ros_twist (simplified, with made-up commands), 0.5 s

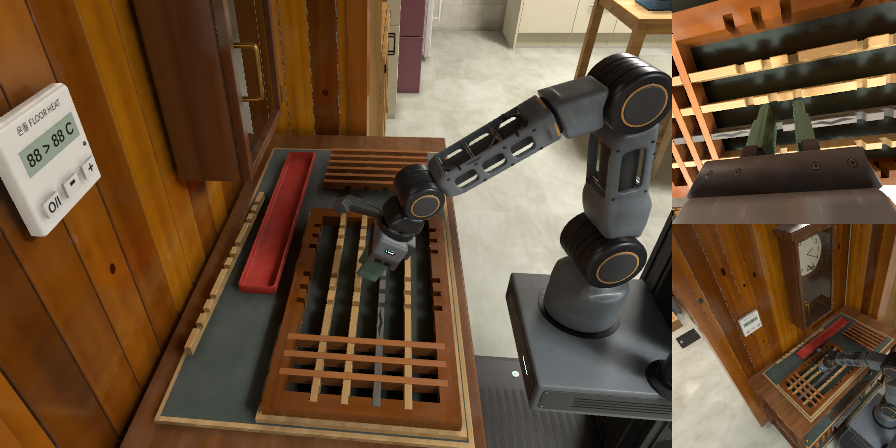R 492 77 866, 42 0 -91, 1 -100 0, 24. Camera 455 761 1488, 11 -79 -61, -99 -12 -3

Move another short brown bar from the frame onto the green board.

twist: {linear: {x: -0.003, y: 0.223, z: -0.011}, angular: {x: 0.00, y: 0.00, z: 0.00}}
gripper: {position: 0.024}
